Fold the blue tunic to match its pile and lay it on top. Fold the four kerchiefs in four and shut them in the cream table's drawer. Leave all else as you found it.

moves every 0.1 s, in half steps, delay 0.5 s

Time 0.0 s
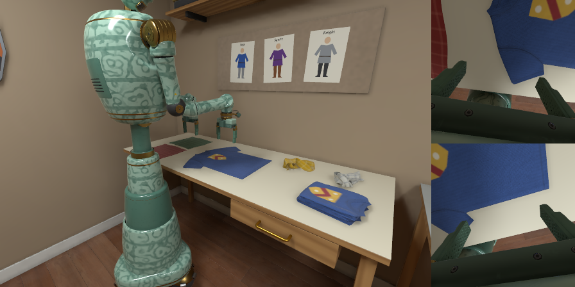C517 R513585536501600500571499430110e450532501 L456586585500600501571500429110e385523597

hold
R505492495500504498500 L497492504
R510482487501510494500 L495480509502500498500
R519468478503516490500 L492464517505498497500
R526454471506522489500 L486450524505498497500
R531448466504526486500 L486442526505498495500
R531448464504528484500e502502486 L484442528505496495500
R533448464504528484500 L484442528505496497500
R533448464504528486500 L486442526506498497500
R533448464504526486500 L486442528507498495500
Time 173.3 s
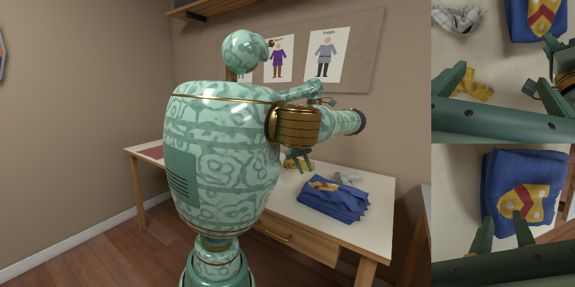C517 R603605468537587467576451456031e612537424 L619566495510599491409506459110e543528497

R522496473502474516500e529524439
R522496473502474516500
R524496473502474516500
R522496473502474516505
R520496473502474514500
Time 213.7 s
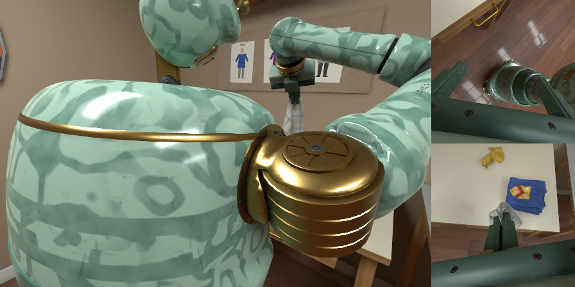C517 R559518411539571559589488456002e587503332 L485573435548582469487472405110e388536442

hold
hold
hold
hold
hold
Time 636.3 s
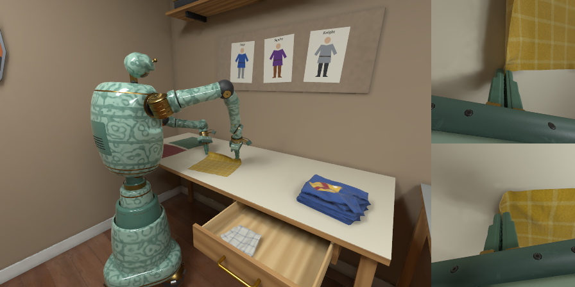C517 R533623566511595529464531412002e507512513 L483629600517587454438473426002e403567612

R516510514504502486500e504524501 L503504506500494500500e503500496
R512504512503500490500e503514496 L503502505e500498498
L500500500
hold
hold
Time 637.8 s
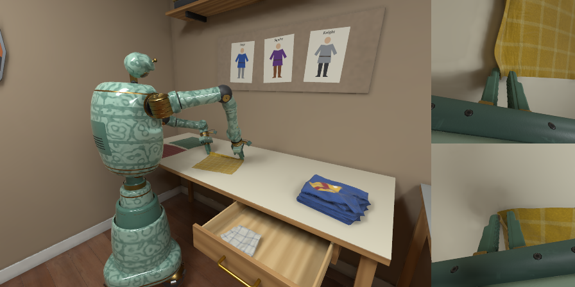C517 R542627576532588535474544414014e507519519 L486631605524587457447475419014e406563610

hold
L505500509502498498500
L509500519506496499500
L510496528512496498500
L509494534516494498505
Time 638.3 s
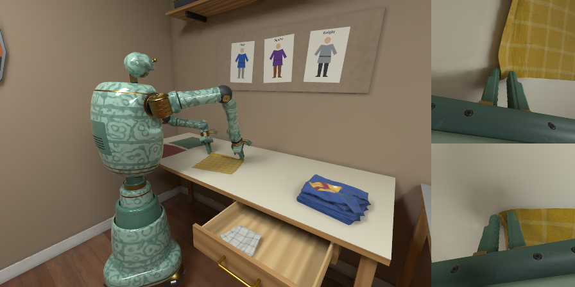C517 R542627576532588535474544414014e507519519 L487631606524588460448477418014e406563610

L501490535518494499500
L492482525518496501508
L483476508513498506500
L481470493511498510505
L482468485509500511500
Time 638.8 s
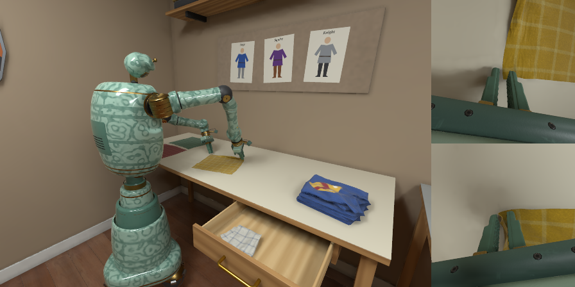C517 R542627576532588535474544414014e507519519 L489630611527590466450483415014e408560608

L482466483509500511505
L480464483509500511500
L480468483509500511500
L486474486507502509500
L489480490505502507500
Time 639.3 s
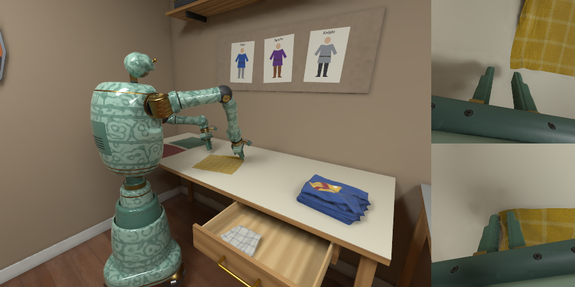C517 R542627576532588535474544414014e507519519 L486624614522596481453493412029e402563618

L493490493
L496496497500500502503
hold
hold
L500500498
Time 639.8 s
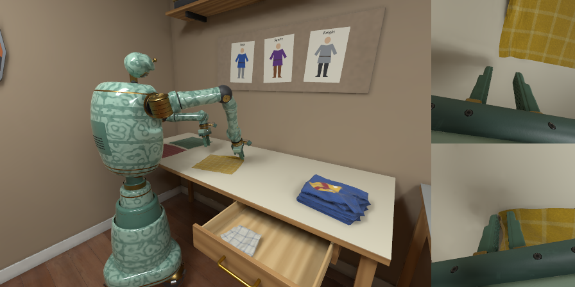C517 R542627576532588535474544414014e507519519 L482616611514598488454496411034e401561620

hold
hold
hold
R500494500496494499516e500498500
R502490500492488499530e500496498
R500482498490486501500e499486496
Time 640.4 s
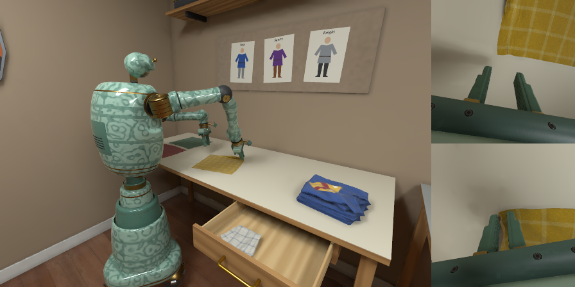C517 R542627576532588535474544414014e507519519 L481616610513598488454495412037e402560620

R497472494488484500500e497476494
R493462491490486501500e501476482
R490458488490488503500e505480464
R488458486489490505500e506486458
R490458488491490505500e506490458
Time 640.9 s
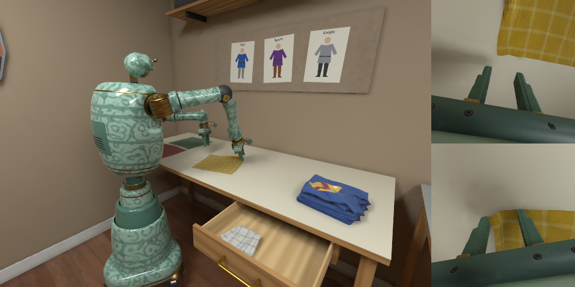C517 R542626576530589534479541411044e507518519 L481616610513598488454495412037e402560620

R491466493494492503500e502490468
R493476493494494501500e500492484
R496486497
hold
R498498500
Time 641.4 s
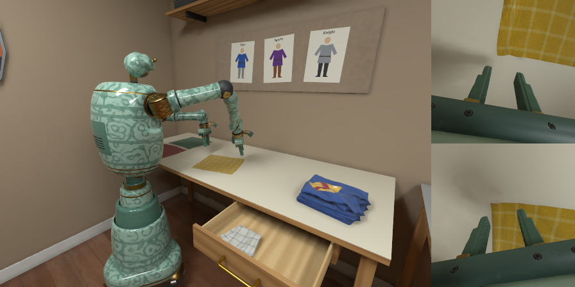C517 R540614573524593527490530405044e508512510 L481616610513598488454495412037e402560620

hold
hold
R500500498 B500495500
B500486500
B500475501
B500466501
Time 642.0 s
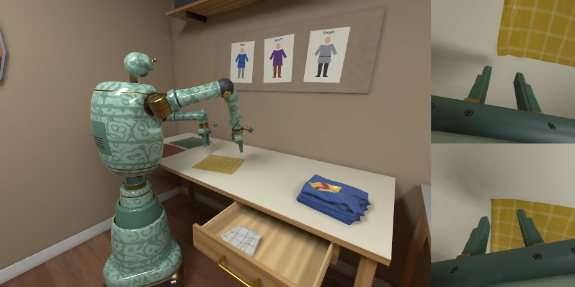C517 R539610572522594526493528404044e508510507 L481616610513598488454495412037e402560620

B500459501
B500455501
B500452501
B500451501
B500452501
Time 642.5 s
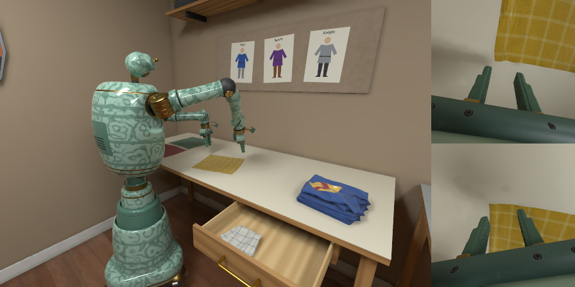C517 R545610567523594525493528404044e515510501 L487616605513598488454495411037e409560613

B499457501
B499462500
B500469500
B500479500
B500489500
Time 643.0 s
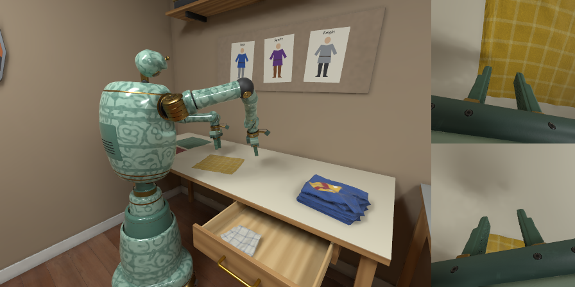C517 R564611551522594526493528404044e535510484 L506616588513598488454495411037e428560596

hold
hold
hold
hold
hold
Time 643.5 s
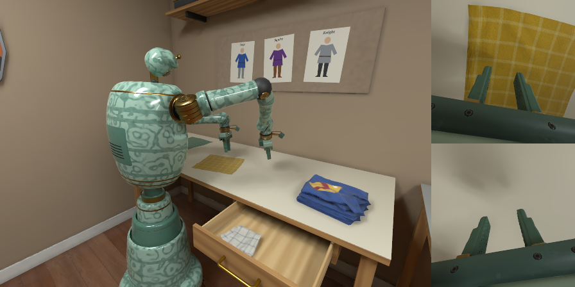C517 R577611539522594526493528404044e546510474 L519616577513599488454495411037e439560586

hold
hold
R492490501498494500500 L482500499502500502500
R485480504494486499497 L464500501504498503500
R477466507492478499500 L443500502503498505500
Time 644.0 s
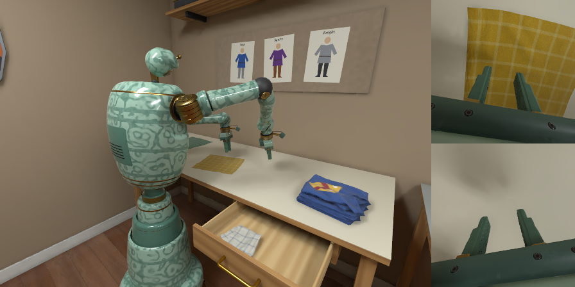C517 R577611539522594526493528404044e546510475 L518616577513598488454495411037e439560586

R468458510490472499500 L429500504505498507500
R467456507488470498500 L421502503505496509500
R469456508488470498500 L421502503505496509500
R468456510490470499500 L421502501505496509500
R468458510490470499496 L421500503505496509500
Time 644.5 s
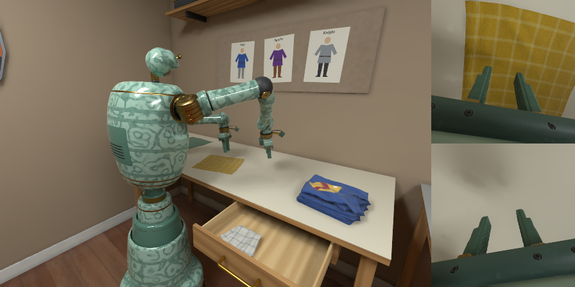C517 R575609540521594525498526403041e545509474 L515616577512599490455496411037e435561589

R469458508488470498500 L423500503505498509500
R469458508488470498500 L425502504505498509500
R475466507492476499500e496490497 L437502501505498507500
R483474504494484499500e501500496 L455500502503498505500
R492488499496492499500 L478498499501498504500
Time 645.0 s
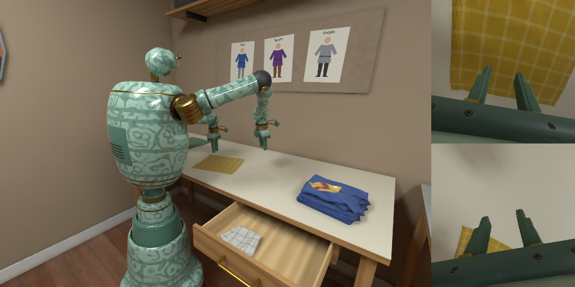C517 R566596542516597520528515405039e543502473 L492616578506600496458498409037e418565603

hold
hold
L498500500
R498498500
R501496496
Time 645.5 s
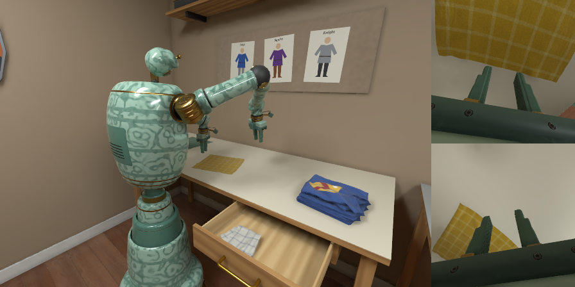C517 R560587544514598516548507413037e542499472 L476617579501600500460500408037e409564608

R510492487500502500500
R520488473500506500500
R530482460500508500500
R536478448500510500500e496490455
R539476435502514502500e494488445
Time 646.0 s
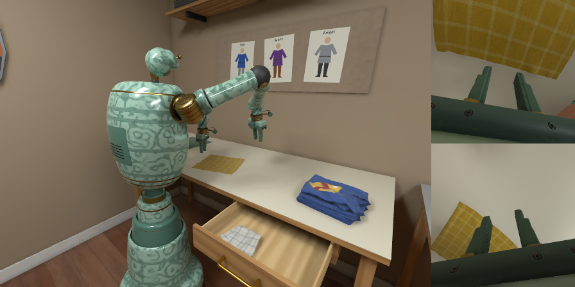C517 R560587544514598516549507413037e542499472 L476617579500600500461500408037e410563608

R539474423501516504500e491492432
R537476412503516506500e491500422
R529484409507516511500e488508415
R517492409508516513500e484518411
R502502413512516518500e483532409
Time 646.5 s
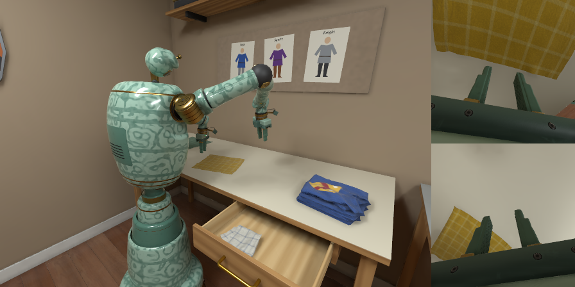C517 R566583536515598515543507410037e542498464 L476617579500600500461500408037e410563608

R486514425515512524500e482546413
R470524441518506527500e485564421
R455534461522500529500e484576429
R442540484526490530500e486586443
R432544507526480528500e491598462
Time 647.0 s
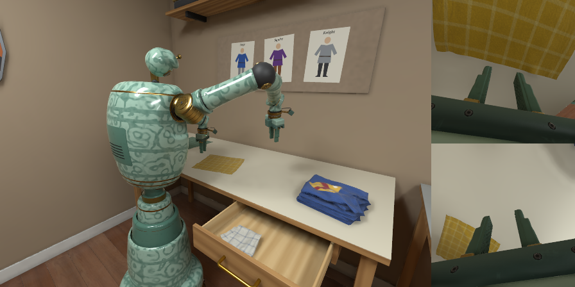C517 R575578510508598520527517405037e538501436 L476617578500600500461500408037e410563608

R428544526527468520500e499602482
R430546539527454512500e502606502 Le498496498
R433546545524440499500e509602523
R440546556524430489500e514594542
R443544563523422481500e518582559
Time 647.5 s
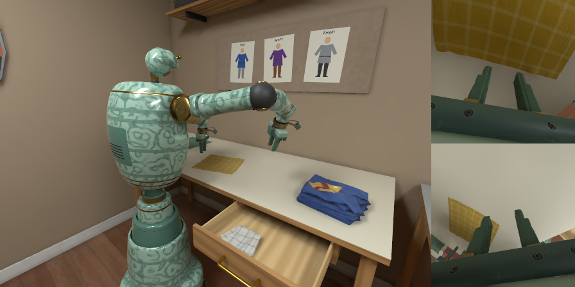C517 R564586499482590539520542412037e534523419 L476617578500600500461500408037e410563608

R448534567522418473500e522564574
R452526570521416469500e523550584
R460516571519416468500e524534590
R466508572517416466500e523520596
R470500570515416464500e521508596
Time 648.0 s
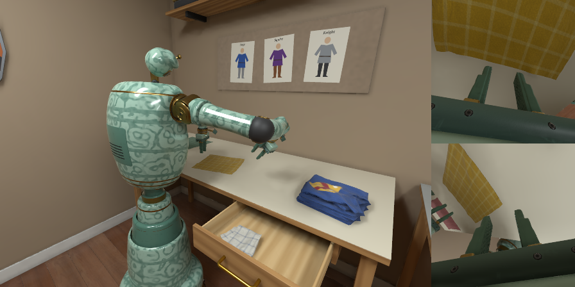C517 R547600511457580542558560445037e537550427 L476617579500600500461500408037e410563608

R477492565513422463500e517494593
R483486560509426463500e514484589
R490480555507432465500e511476582
R495478550505438466500e508474574
R500476542500446468500e503472565
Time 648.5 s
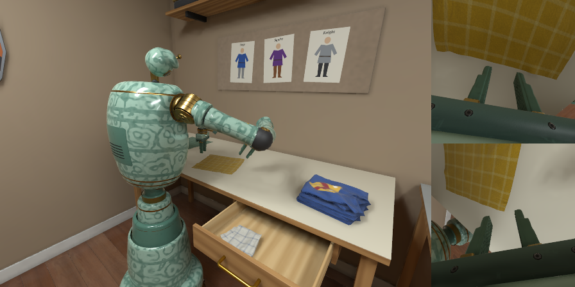C517 R536605529456587522590543512037e542558447 L476617579500600500461500408037e410563608

R503476535500454472500e500472555
R504476529499462476500e500474544
R503482523499470482500e499478534
R504486517500480486500e499484524
R503490508499488492500e498490512
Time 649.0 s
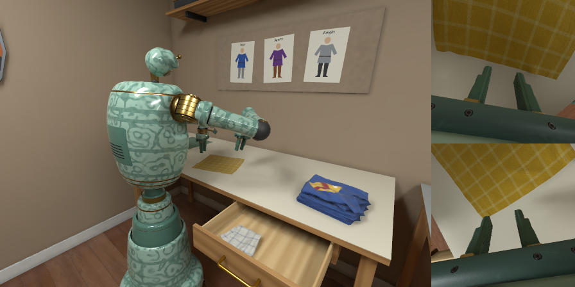C517 R532601547481598504565509576037e545552474 L476617579500600500461500408037e410563608

hold
R498498500
R498500500
hold
R500500500
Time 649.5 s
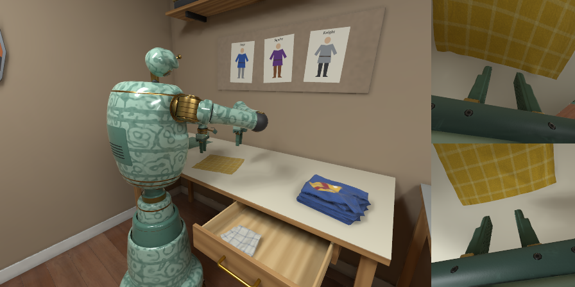C517 R533596553499600500540500591037e545547482 L476617579500600500461500408037e410563608

R498512500 L500502500
R498530500 L502506498
R496552501502500498500 L502512498
R495568503 L504518499
R495576503 L505520497
R495578503 L503520496
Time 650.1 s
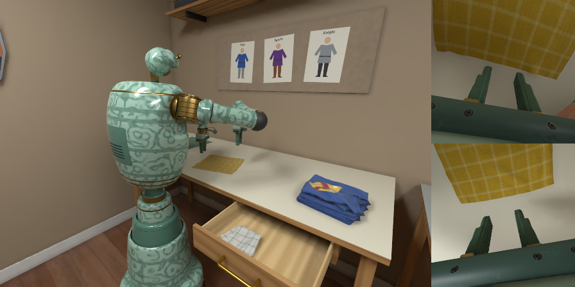C517 R533596554500600500539500592037e545547483 L476617579500600500461500408037e410563608

R494578503 L502528498
R496576501 L504538499
R496564499 L504538499
R498546500 L502532498
R500526500 L500520500
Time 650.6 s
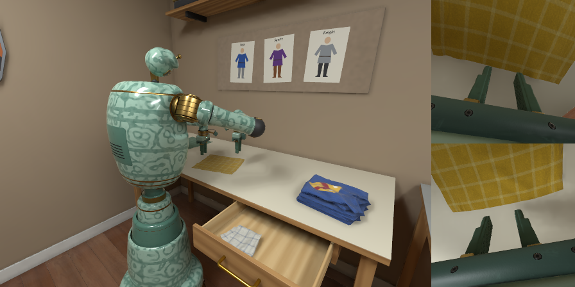C517 R532611554500600500539500592037e542556483 L477621578500600500461500408037e410565607

R498508500
hold
hold
hold
hold
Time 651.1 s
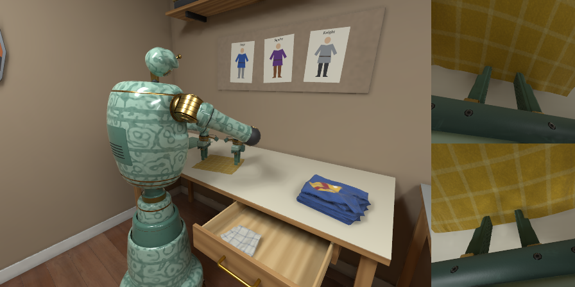C517 R532631555500600500539500592037e537566483 L478631578500600500460500408037e410571603

R500500500
R500502500 L498502498
R498504500 L498504498
R498504500 L500506500
R500504500 L500504500
R500506498 L500504500
R498506498 L500504500
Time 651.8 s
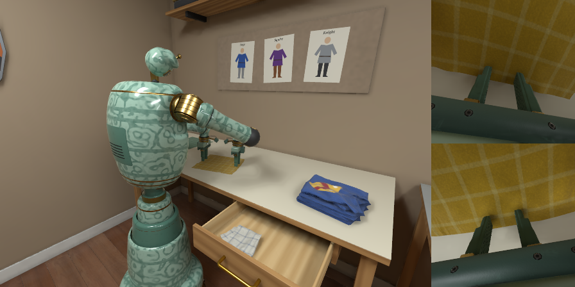C517 R532631555500600500540499592037e537566483 L478631578500600500461500408037e410571603

R498504500500502500497 L498504498
R498506500500500500492 L498504498500500500492
hold
R500506498
R500504498 L500504500
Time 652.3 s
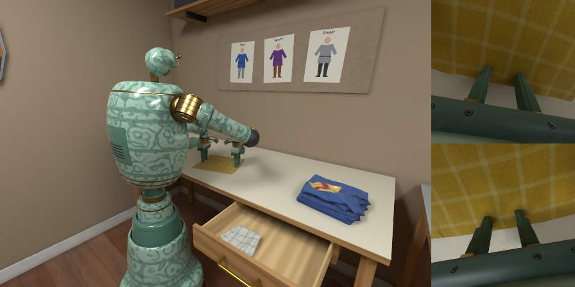C517 R532632555500600501540499592037e537567484 L478633578500600500461500408037e410572603

R500504498500500500494 L500506500500500500495
hold
L498504500
hold
R500506498500500500494 L498504500500500500493
hold
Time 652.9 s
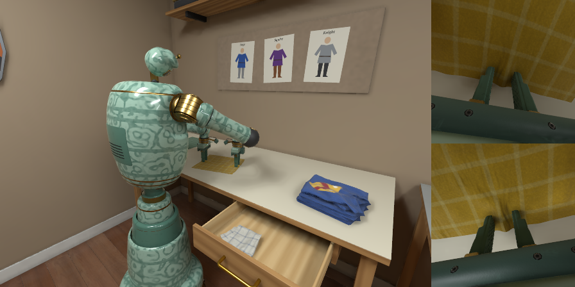C517 R532632555501600500540499592023e537567484 L478633578500600500461500408024e410572603

hold
R500504500
R500504500500500500494 L500504500498500502495
hold
L498506500500500500500
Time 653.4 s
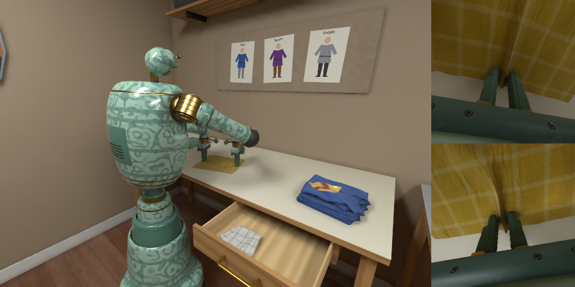C517 R532632555501600501540499592017e537567484 L478633578501600501460501408017e410572603

R498506498
R498506498500500502497 L500504500500500500496
R500504498500500502497
hold
hold
R500506500500502500495 L498504500500500500495
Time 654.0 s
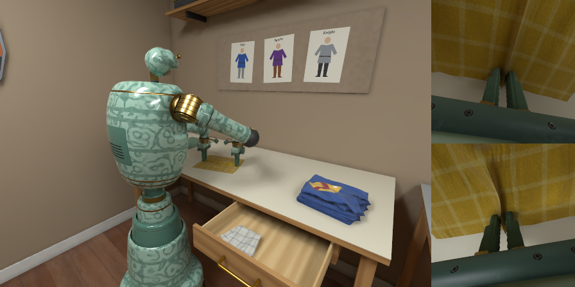C517 R532632555501600500540499592011e537567484 L478633578500600500460500408012e410572603

hold
R498506498500500500500 L500506500
R500504498
hold
R500506500 L498504500
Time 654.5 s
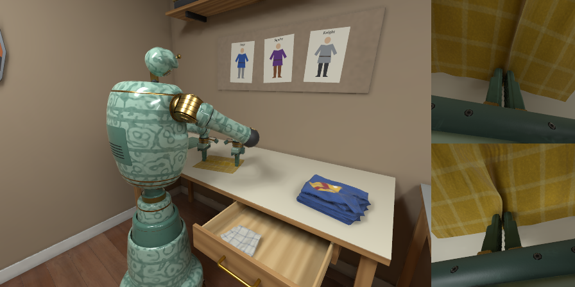C517 R532632555500600501540499592002e537567484 L478633578500600500460500408002e410572603

hold
L500504500
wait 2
R500492498 L500490500
R500476498 L500474500
R500456500 L500454500
R498442500498498500500 L498442498
R498438500 L498436500
R500436500 L500436500498500502500
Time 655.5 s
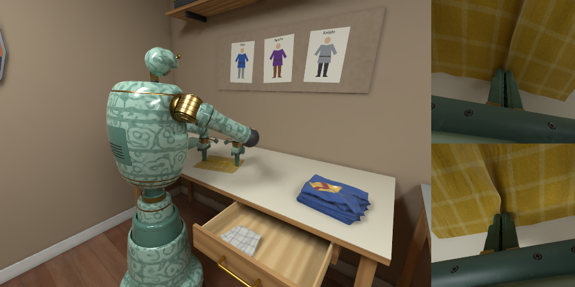C517 R532632555500600500540499592002e537566483 L478632578500600500460500408002e410572603

R500438500500500502500 L500436498
R500436500 L500436498
R498438502 L498438500
R497444504500498500500 L496444499500498500500
R496456514500492500500 L492456501500492500500
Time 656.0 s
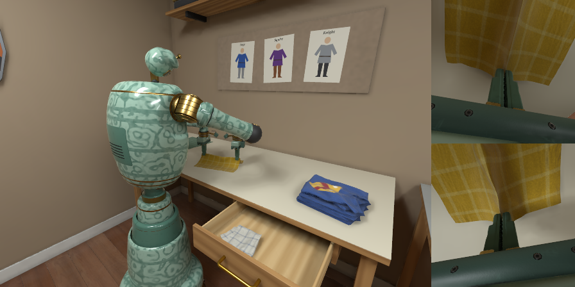C517 R532619555501600500539500592002e541559483 L478619578501600500460500408002e411563608

R494468525498486500500 L486468500500486502500
R491480537498482500500 L482480501500482502500
R488488543500480500500 L477488503500480500500e484492510
R486492544502478500500 L475492503500478500500
R485492546502478500500 L477494503500478500500
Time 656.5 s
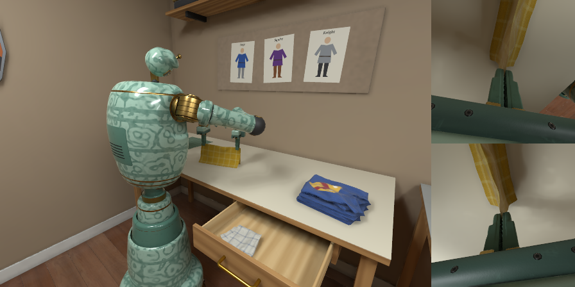C517 R531603556500600501538500593002e543550485 L477602578500600500462500408002e413551612

R483496548500478500500 L477496505500478500500
R481500550500478498500 L477500507500478502500
R478500554502478498500 L479502509500478502500
R476502553502478500500 L479502509500478500500
R476504553502478500500 L478502511500478500500
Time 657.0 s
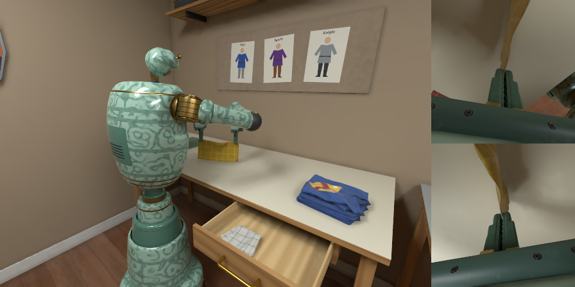C517 R529599565499600500522501597002e540549494 L472598578500600500477500403002e409548614

R474502555502478498500 L478504511500478500500
R474502555500478498500 L478504511500478500500
R476502553500478500500 L479502509500478500500
R476504553502478500500 L481502509500478500500
R477502551502480498500 L481502509500480500500
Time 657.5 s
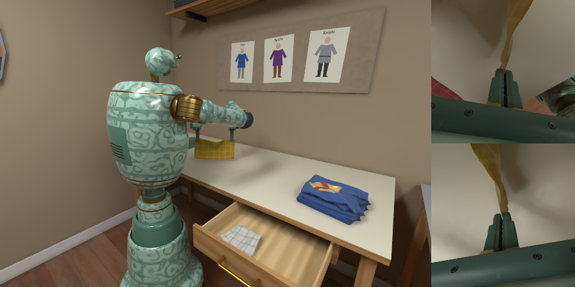C517 R523599581499600499499501600002e530550511 L466598581500600500500500400002e402546617

R482500542502484498500 L483502508500484500500
R488500531502488498500 L487502506500488500500
R494500515 L494500501
Le498508500
hold
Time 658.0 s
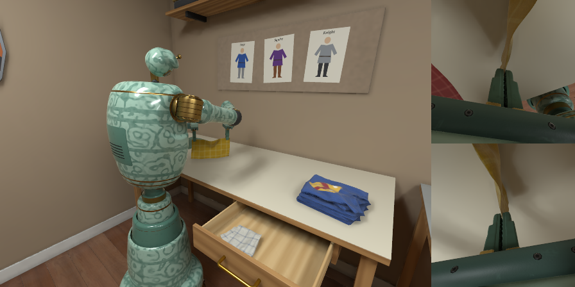C517 R517600595499600499480501598002e519549523 L461599584500600500519500402002e397545619

hold
hold
hold
R500500500500498500500
hold
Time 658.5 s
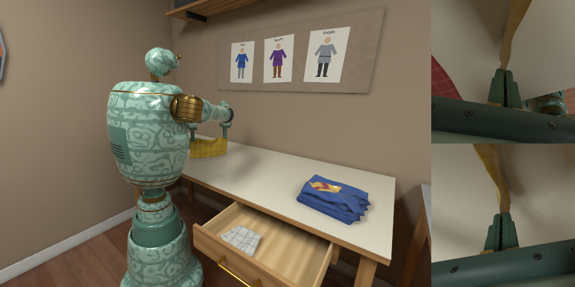C517 R514600602500600500472500596002e511547529 L458600585500600500528500404002e394545619

L500500500500498500500
hold
hold
hold
hold
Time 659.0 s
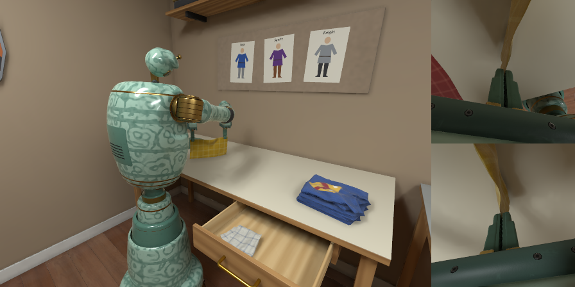C517 R514600602500600500471500596002e511547529 L458600585500600500528500404002e394546619

hold
hold
hold
R501506494504500503500 L501506494502500500500
R501514490506500503500 L502516488506500503500
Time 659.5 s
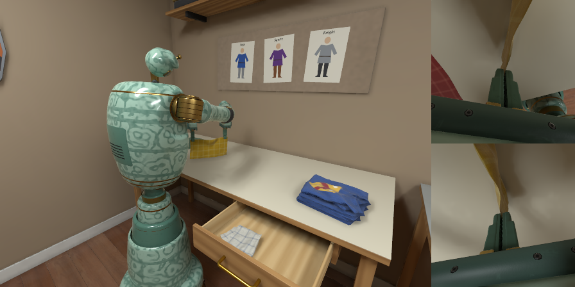C517 R514600602500600500471500596002e511547530 L458600585500600500529500404002e394546619

R506524483508500503500 L505524480510500503500
R507528477512500504500 L507530477512498504500
R508532473512498504500 L508532473512498504500
R506532473511498506500 L508532471512500504500
R506530473509500505500 L506530473510500501500
